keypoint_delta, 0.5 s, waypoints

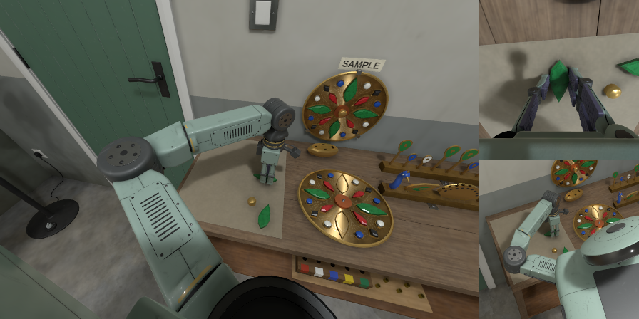R 102 496 428, 0 100 -1, -29 -1 -96, 34. Base. Camera 1308, 0 70 72, 100 0 0

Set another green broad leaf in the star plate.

R517477488491500495506500506 B500500500
